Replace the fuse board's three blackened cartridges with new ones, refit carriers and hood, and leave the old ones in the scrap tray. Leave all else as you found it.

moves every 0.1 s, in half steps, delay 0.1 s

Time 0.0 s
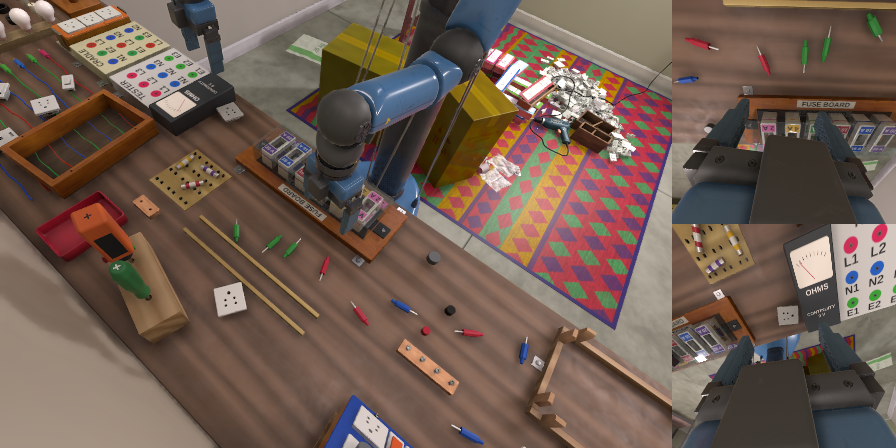C558 R440624431500600500434500575094e496589483 L512639341500600500434500575094e567588399

hold
B500498503
B502492513
B503484525
R498500502 B505476537
B507469548
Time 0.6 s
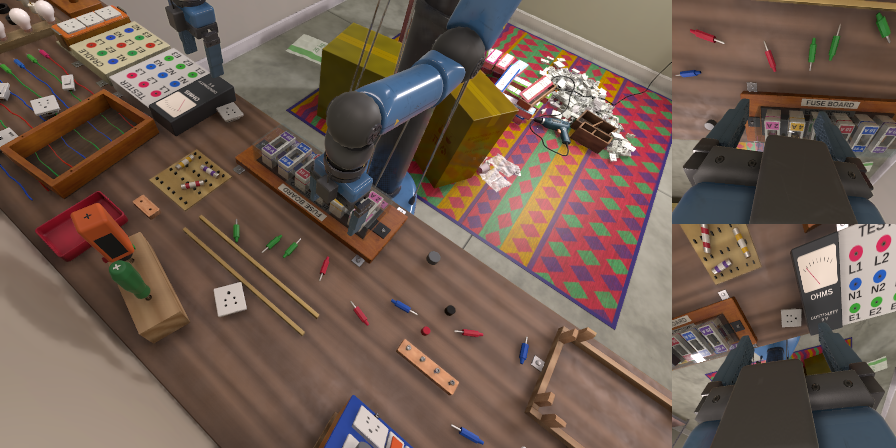C558 R439624425500600500429500570094e491589481 L517639341500600500429500570094e568588402

B509463558
B510459565
B511456570
B512454574
B512453575
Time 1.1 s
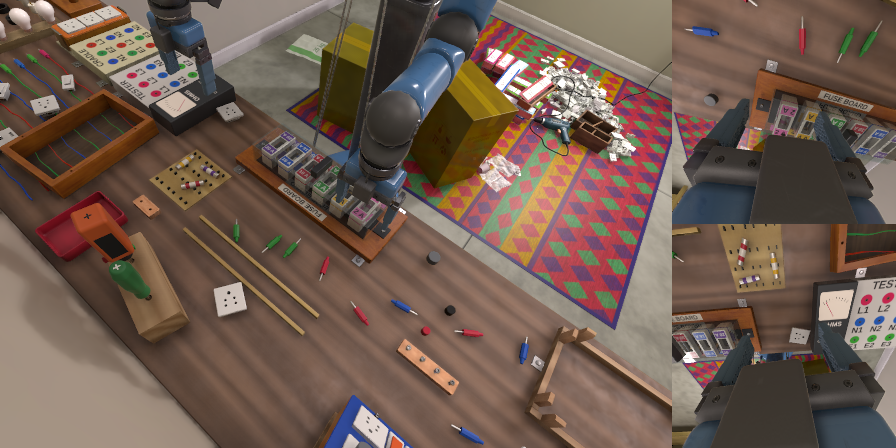C558 R437624406500600500414500550094e473589472 L533639344500600500414500550094e567588415

L500500500 B512454574
B512456572
B511459567
B509463559
B507469550
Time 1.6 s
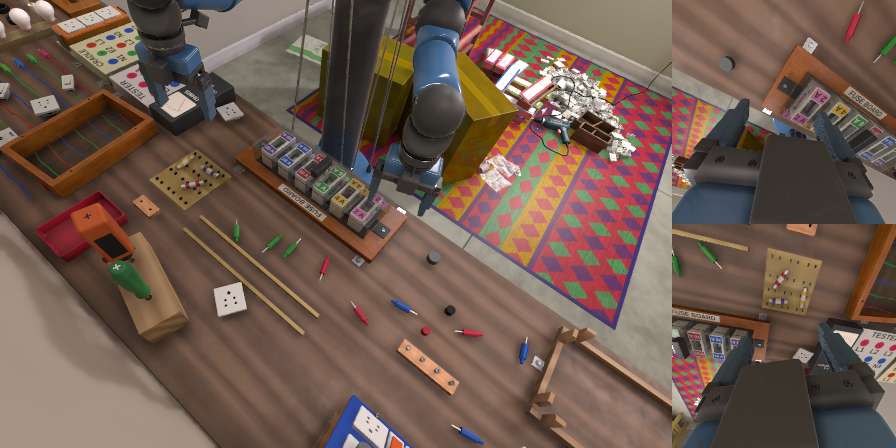C558 R439624385500600500403500526094e458589459 L549639350500600500403500526094e564588428

B505475541
B504482529
B502490516
hold
hold
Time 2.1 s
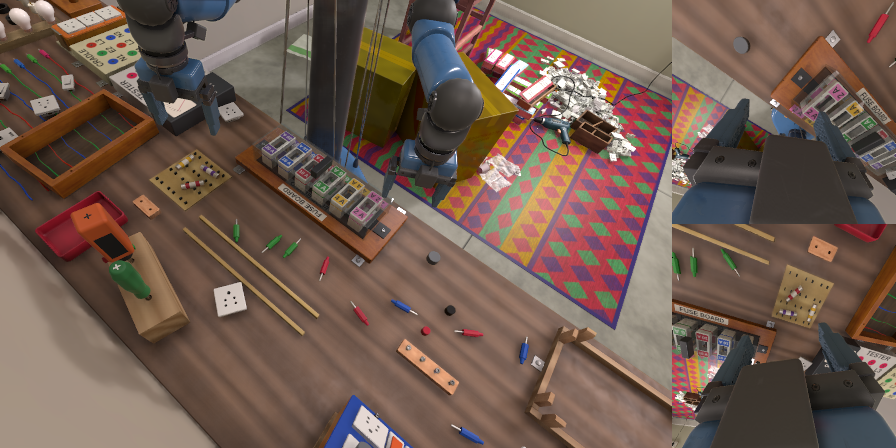C558 R442624377500600500401500517094e453589453 L554639353500600500401500517094e562588433

hold
hold
hold
hold
R499496482491508505474 L498476500
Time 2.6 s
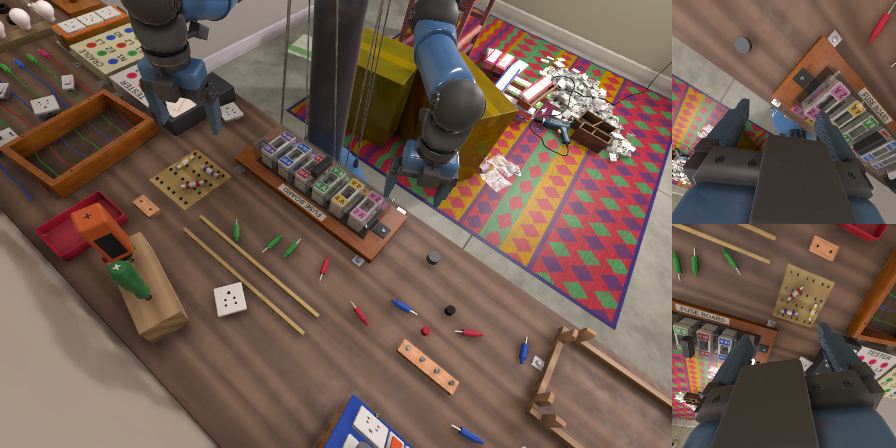C558 R443624378500600500401500517094e454589453 L555639353500600500401500517094e562588432

R499492462482518512500 L500452500
R501490450478522515500 L499444496497504504500
R499490447476522515500 L497450494493508507460
R499488447474522515500 L493462489488512512460
R497488447474524515500 L489474488483518520460
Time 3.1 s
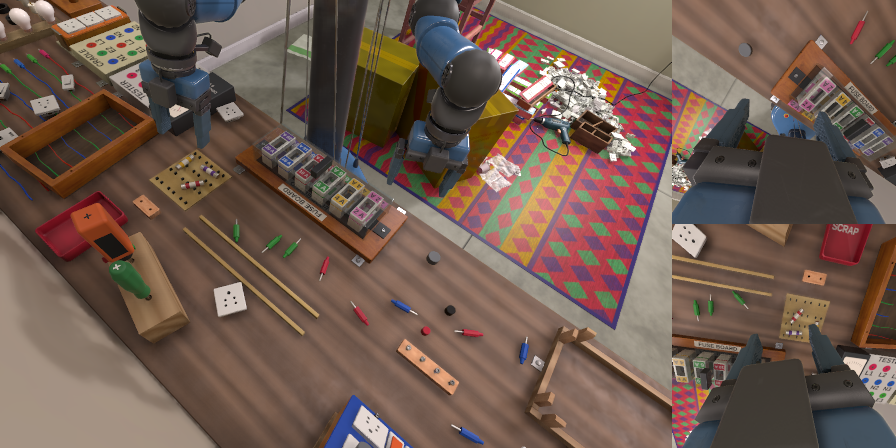C558 R442621365485597481407493536068e456589452 L554627352494600495403496523094e562588432

R497488447476524515500 L488480486479522521500
R497488447475524517500 L488482486479522521460
R499488449473524516500 L488482484479520521460
R499486449474524515500 L488482484479520523460
R497486449476524515500 L488480486479522523460
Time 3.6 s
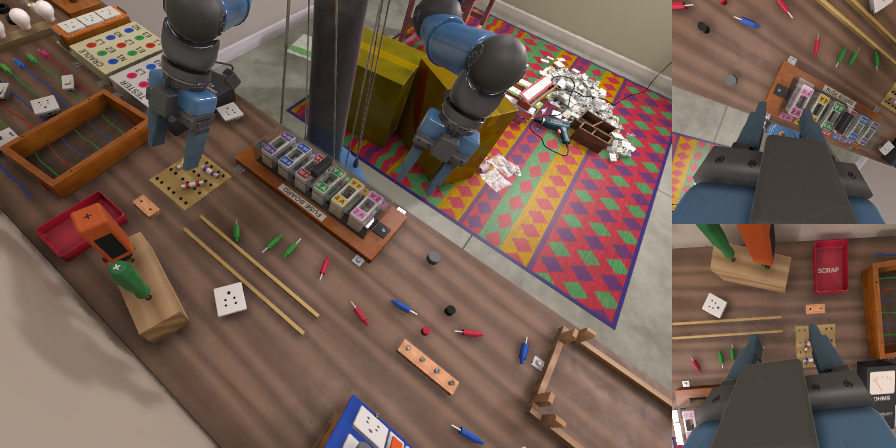C558 R441618350465587465420492559068e460587448 L550621348471593479412483544034e566590436

R497486449475522517500 L488480486481522522466
R497486451473522516500 L488480486481522522500
R494488453474524515500 L488480486479522521500
R490488454476524515500 L488480488479520521500
R486490456478522515500 L486480488479520521500
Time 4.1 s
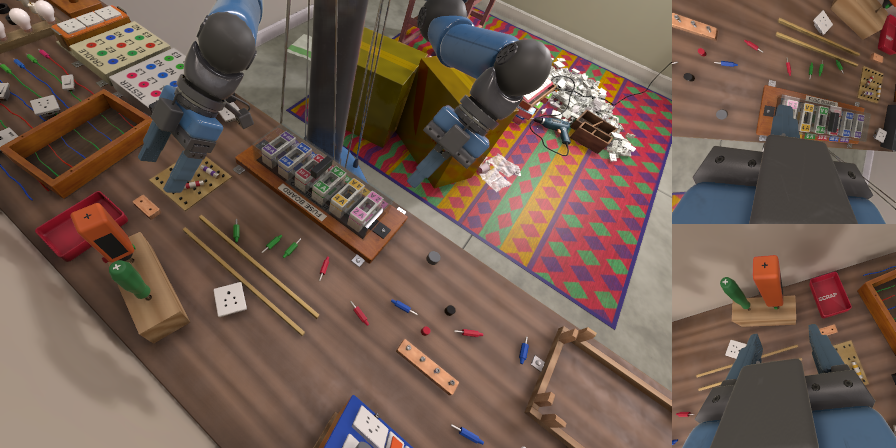C558 R440615337444571457436496577068e464583441 L547616344448580471427477565000e569591438

R476494454482514510500 L488480488479522521500
R466496451491506505500 L488478488481522522500
R465500461496502501500 L488478488481522524500
R471502474 L487478490479522523500
R484502488500500500500 L489476490479520521500
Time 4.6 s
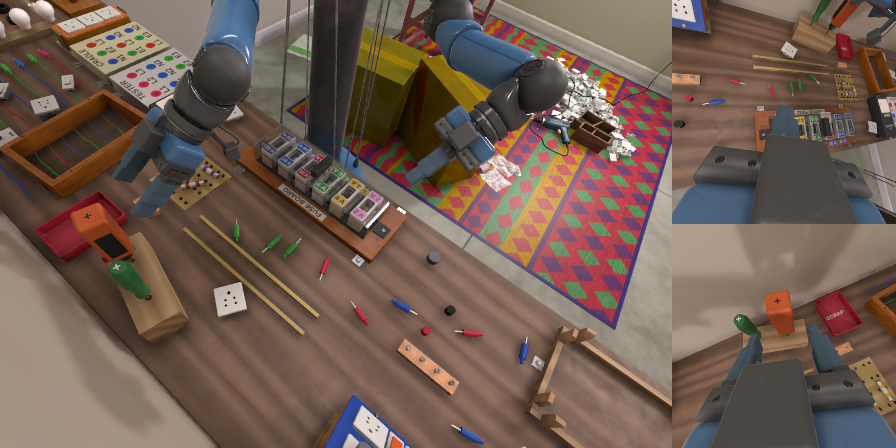C558 R432615326438564455442500581068e463576432 L543610341426561470448478582000e572590435

R494498497 L489476490479520521500
L491476493479522521500
L491476493479522521500
L489478490481522522500
L489478490481522522500
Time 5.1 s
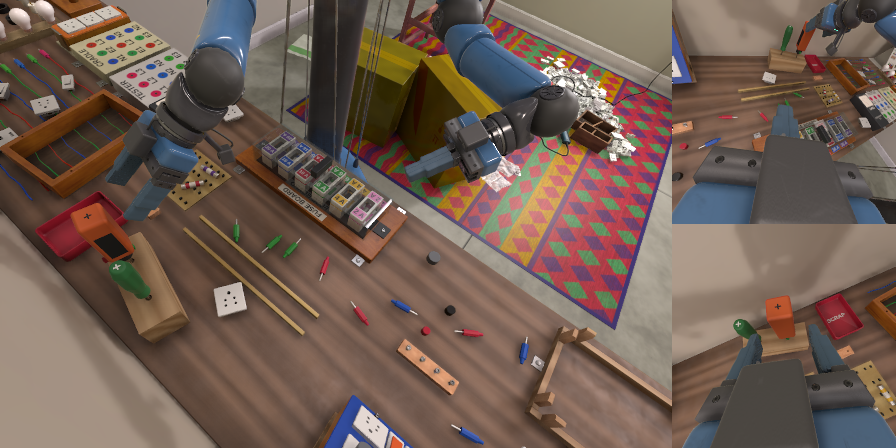C558 R431614325438564456442500581068e463576431 L540604338411539477470487594000e575586429

L491478493481520522500
L491478493481520522500
L493480495481518518500
L494484497486514514500
L496490499493508509500
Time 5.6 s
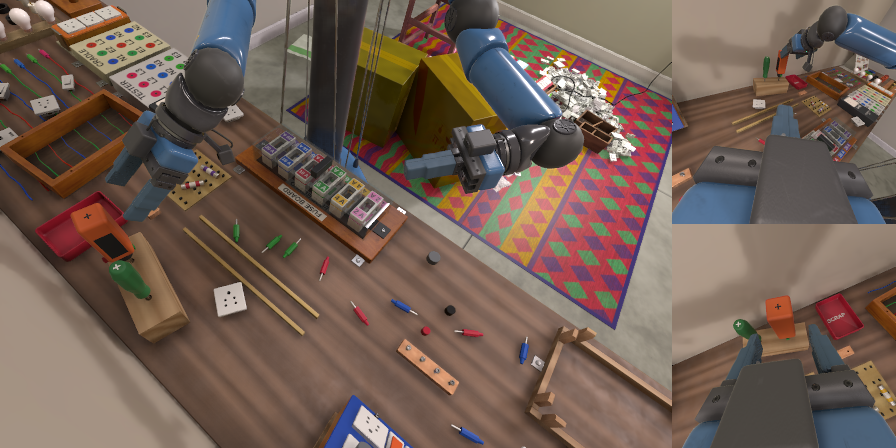C558 R431614325438564456442500581068e463576431 L538599336402519489489499599000e577580420

hold
hold
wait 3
R502498500
hold
hold
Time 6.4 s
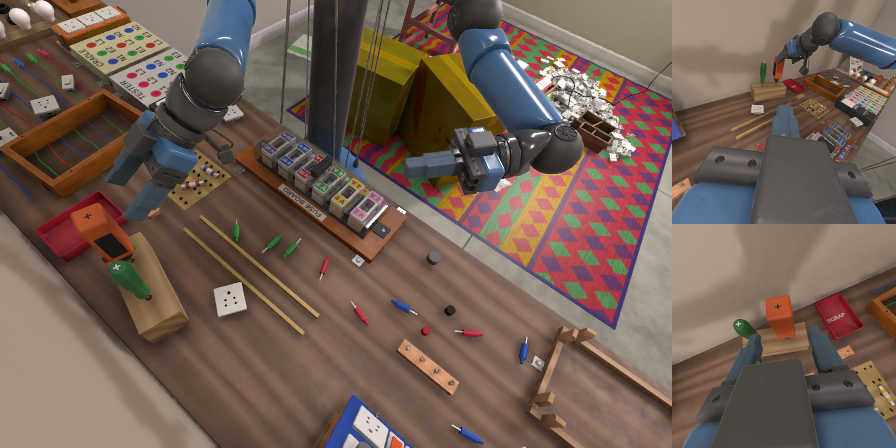C558 R431614325438564456442500581068e463576431 L538598336402517490490500599000e577580420

hold
R500504502 L500504500
R500518502e500518500 L500516500e500518500
R500534500e500536500 L500532500e500536500
R500546500e500544500 L500546500e500544500
R500550498e500542500 L500550500e500542500
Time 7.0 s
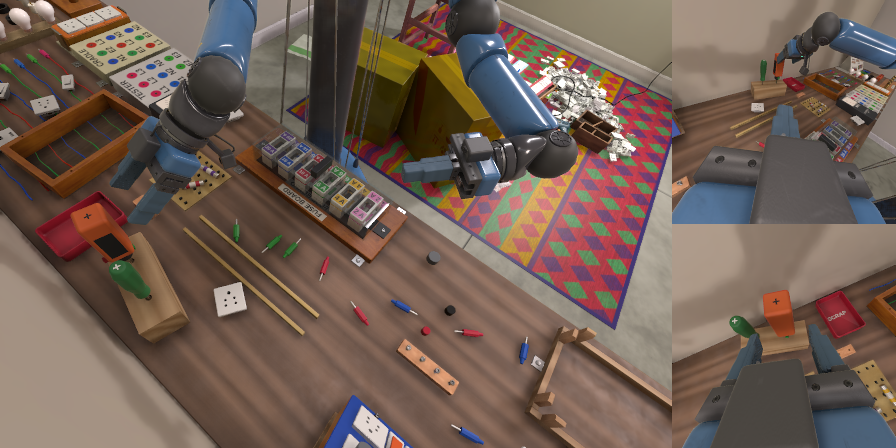C558 R431620325438564456442500581068e463582431 L538604336402517490490500599000e577586419

R500548500e500540500 L500548500e500542500
R500538502e500540500 L500540500e500540500
R500524502e500540500 L502524500e500540502
L502508502
L500500502
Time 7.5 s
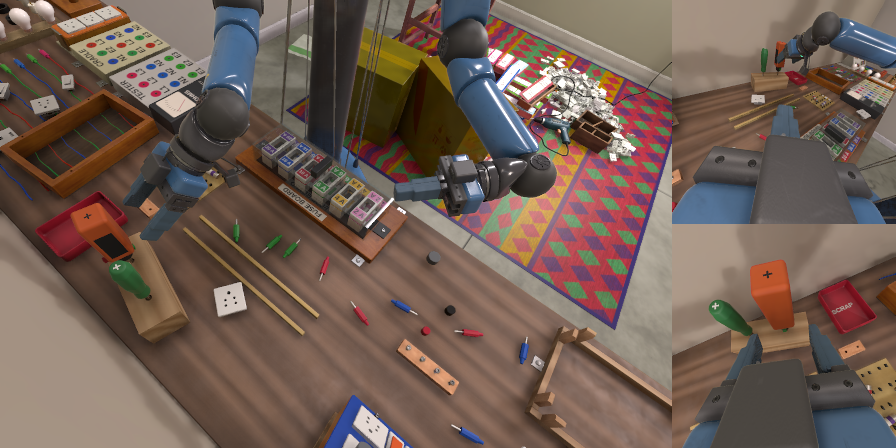C558 R431630325438564456442500581068e463592431 L538614336402517490490500599000e577596420

hold
hold
hold
R487502490
R473504478
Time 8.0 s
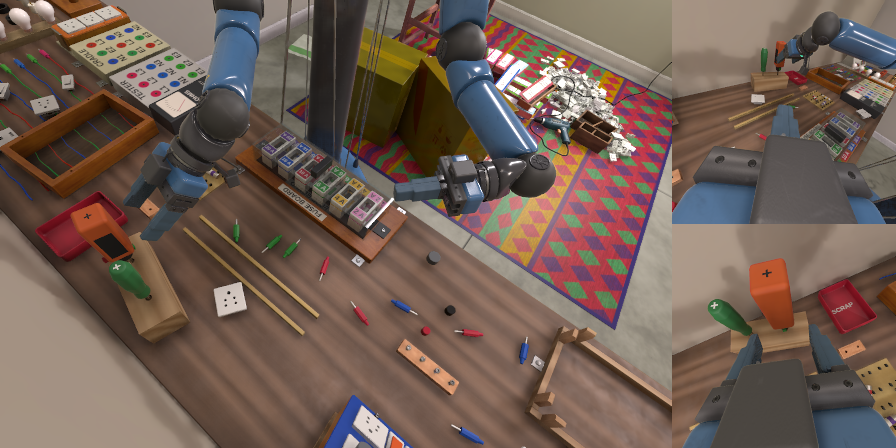C558 R430630324438564456442500581068e462591430 L538614336402517490490500599000e577596420

R462504470
R458506468
R456504468
R460504470
R467502477
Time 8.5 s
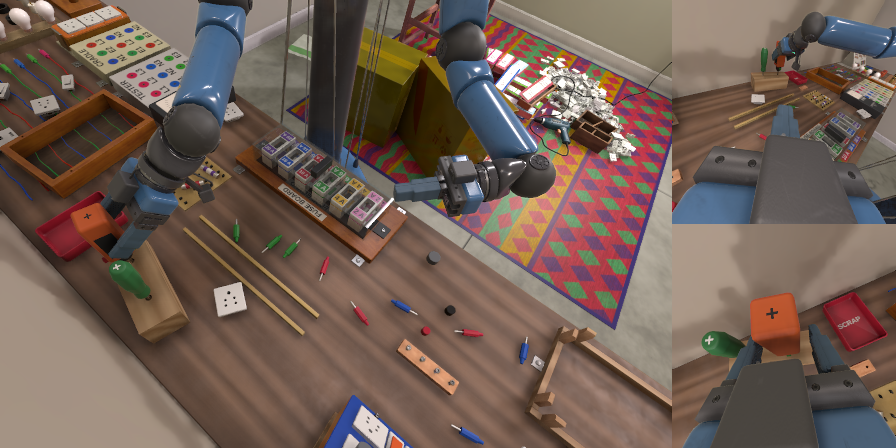C558 R419632316438564456442500582068e457581421 L538614336402517490490500599000e577596420

R478502485
R489500492
hold
hold
R500500500500500500460
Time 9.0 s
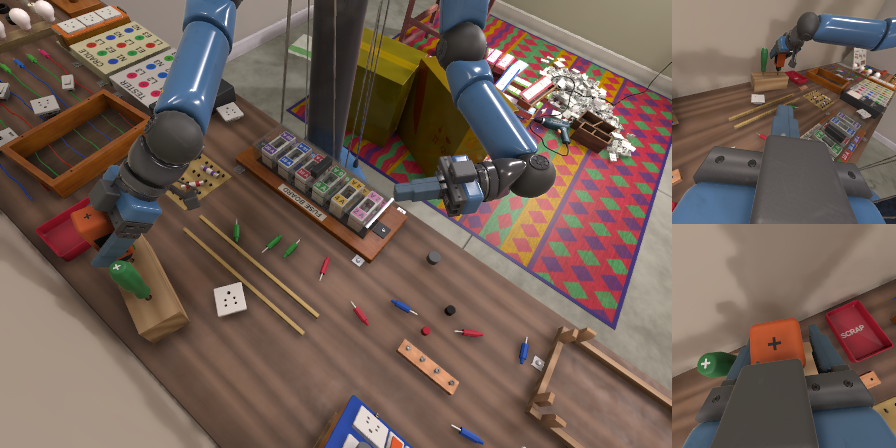C558 R416632314438564456442500581068e456578418 L538614336402517490490500599000e577596420

R500500500500500500460
R500500500500500500460
R500500502500500500460
R500498502500500500460
R500498502500500500490
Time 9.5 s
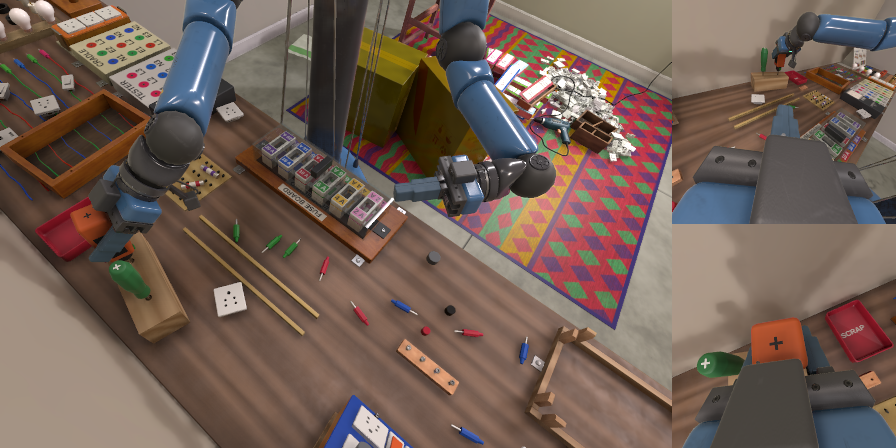C558 R416632314438564456442500581046e456578418 L538614336402517490490500599000e577596420

R500498500500500500490
R500498500500500500490
hold
hold
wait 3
R500474500
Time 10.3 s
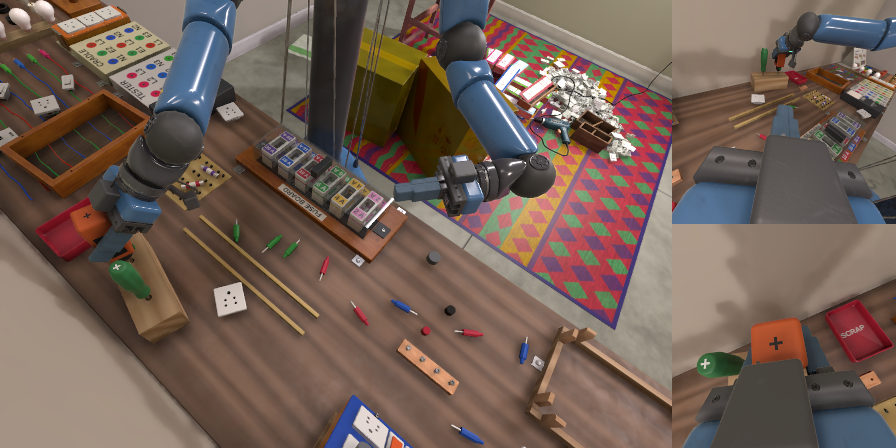C558 R416632314438565456442500581046e456578418 L538614336402517490490500599000e577596420

R500448502
R502418502
R508402503
R535416509500490502500
R568442518500480502500
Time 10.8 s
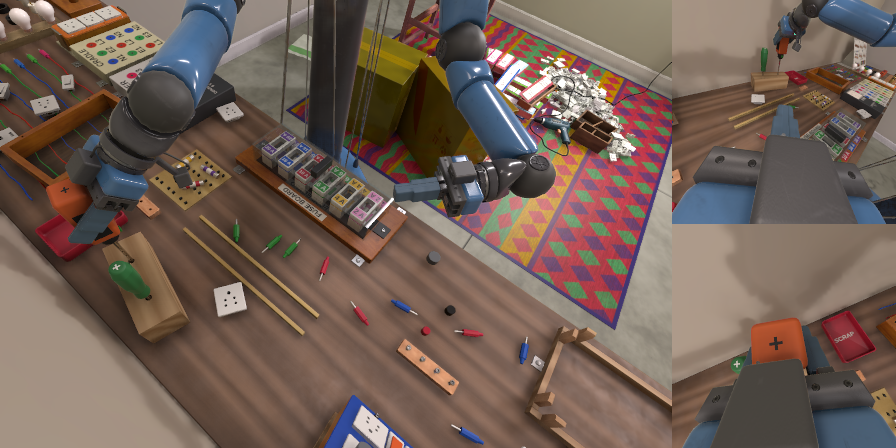C558 R419613314439564454439500580046e457582421 L538614336402517490490500599000e577596420

R591470525500474500500
R605484527500472500500
R609492527500470500500
R609492527500468500500
R609492529500468500500
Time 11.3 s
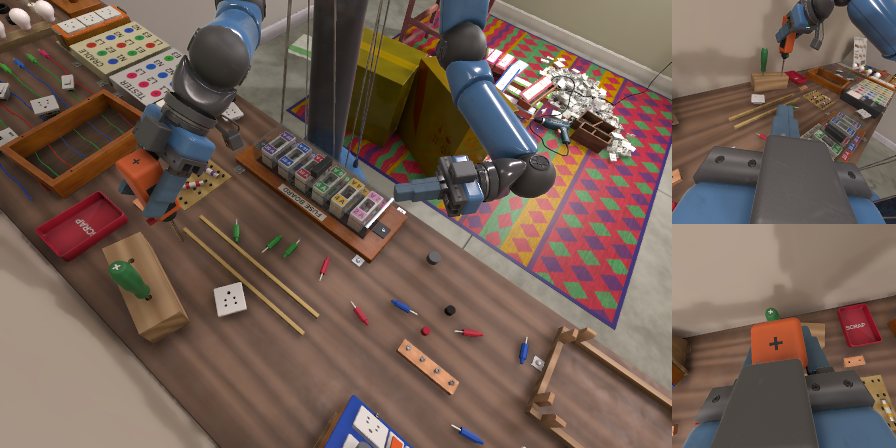C558 R447608321454565439420500560046e465593433 L538614336402517490490500599000e577596420

R609492529500468500500
R611492528500468500500
R611492528500470500500
R611492530500470500500
R611492530500468500500
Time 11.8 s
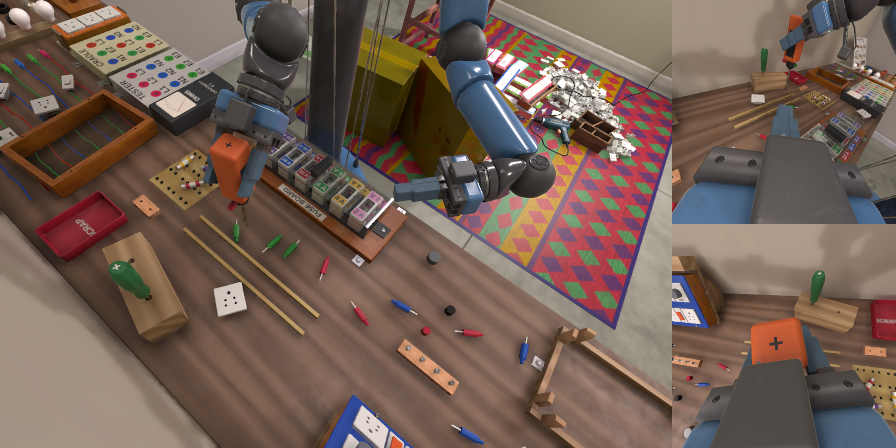C558 R477606329473565428406500535046e472598442 L538614336402517490490500599000e577596420

R611490532500468500500
R611492532500468500500
R609492531500468498500
R607492531500470498500 L498500502
R601490528500472500500 L486502500
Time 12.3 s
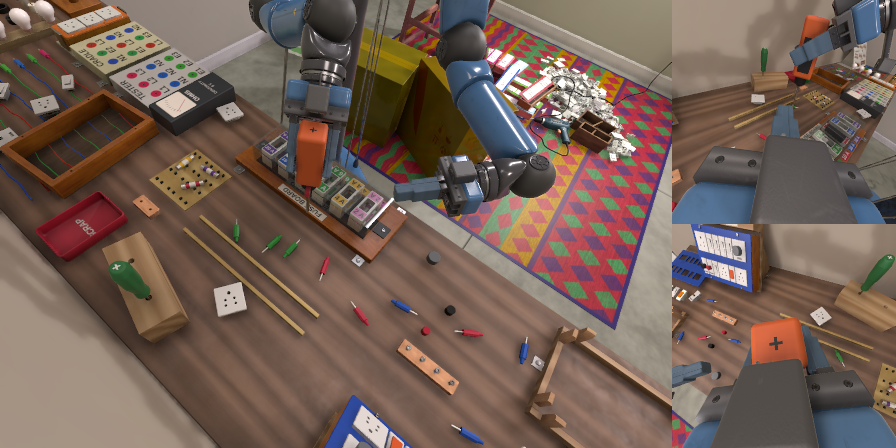C558 R507604337496565424400500506046e479600447 L538614336402517490490500599000e577596420

R591492527500474500500 L474504498
R568494520500480500500 L472504498
R542496514500486500500 L476504499
R519496507 L486502498
hold
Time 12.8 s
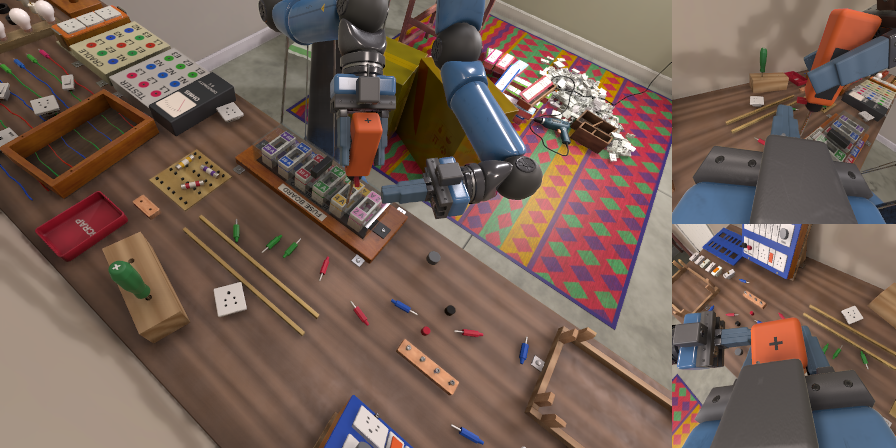C558 R523603341508565424401500489046e482600449 L532615335402517490490500599000e575596420

hold
L500498502
L496498501
L482502501
L465506501
L456506500
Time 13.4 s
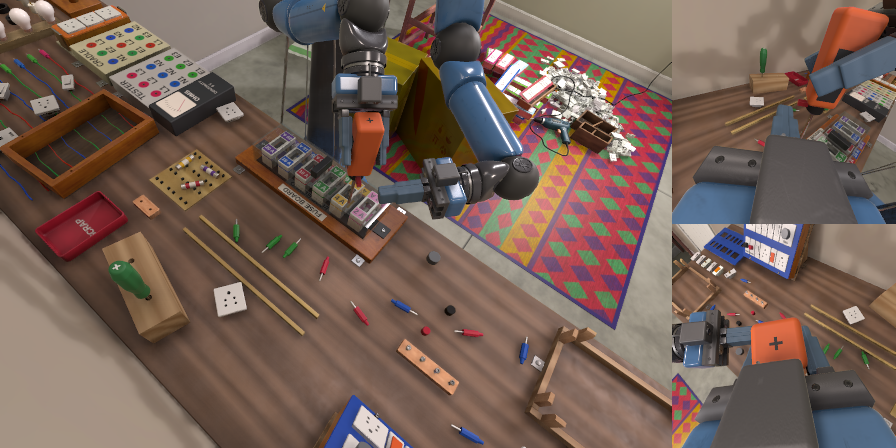C558 R523603341508565424401500490046e483599448 L529616335402517490490500599000e573596420

L455506502
L468506510
L481502518
L491500519
L498498518
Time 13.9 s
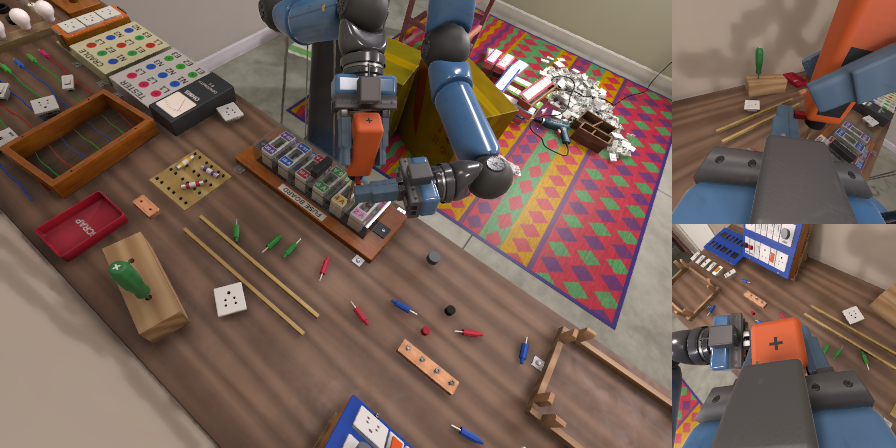C558 R523603341508565424401500490046e482599448 L521617337402517490490500599000e570599423

L498498514
L501498504
L514498488
L532496476
L553490483
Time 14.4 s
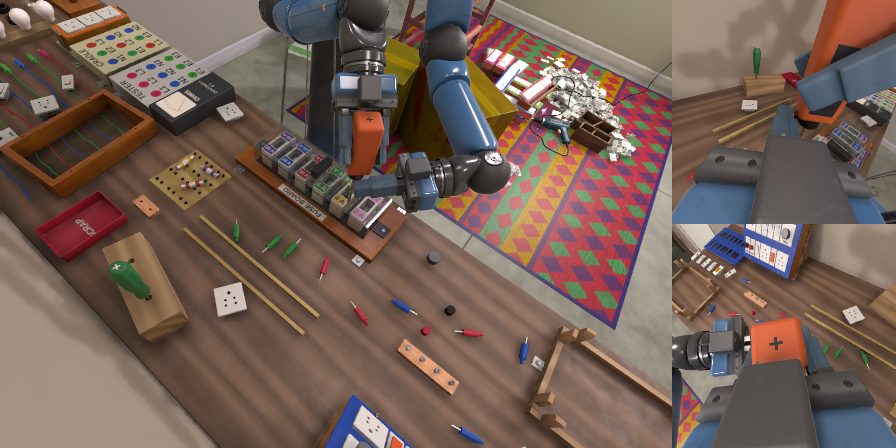C558 R523603341508565424401500490046e482599448 L523617337402517490490500599000e571598422

L567488497
L558488502
L538490503
L518494502
hold
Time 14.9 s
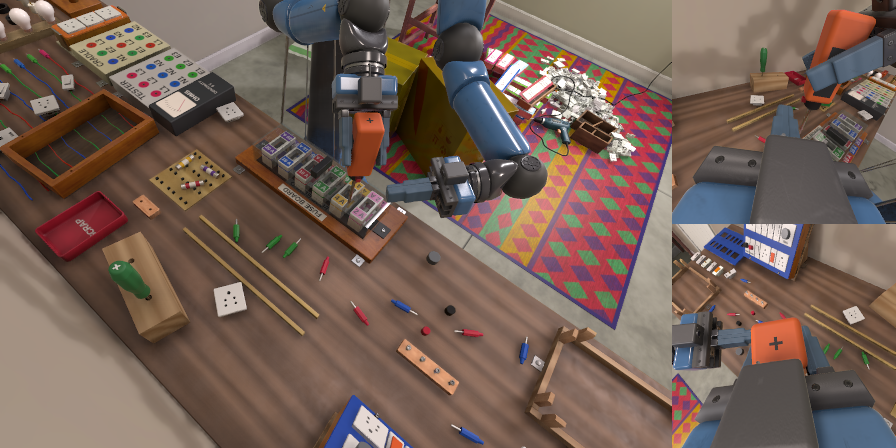C558 R523603341508565424401500490046e483599448 L536614336402517490489500599000e577596420

hold
hold
L524496503
L552492507
L573490512
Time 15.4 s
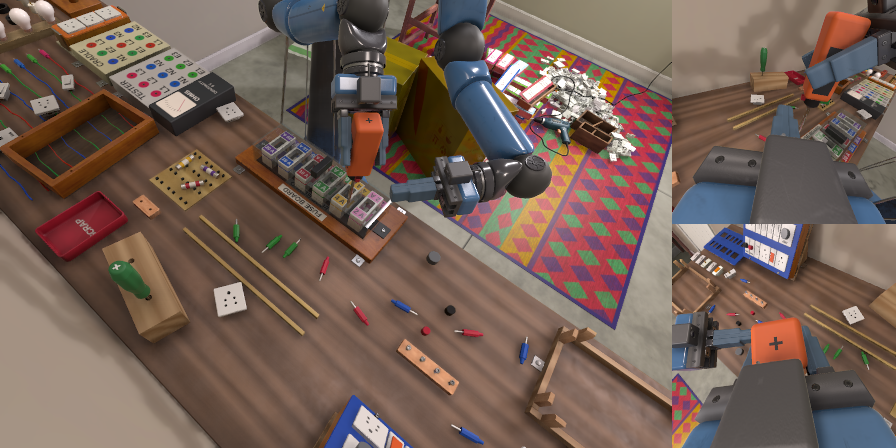C558 R523603341508565424401500490046e482599448 L540614336402517490490500599000e579595420

L579494515500498498500
L567500511505492491500
R504498503 L550506507511484481540
R522498503 L538512505513480476500
R544498504 L538512505514480474500
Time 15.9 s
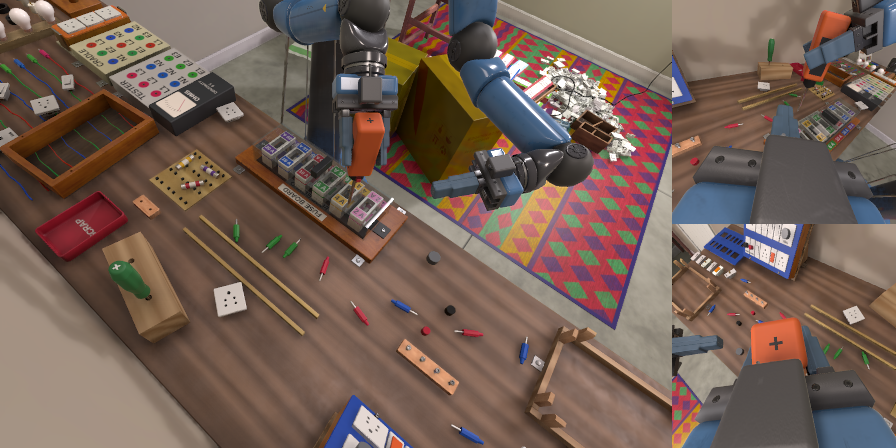C558 R524604341508565424401500490046e484599448 L557614339405527483481496598000e584597424

R570498504498500500500 L537514507514478474500
R591504503 L539516508514478474500
R587526502 L541518508514478474500
R566552503 L541518508514478474500
R534570505 L539518508516478474500
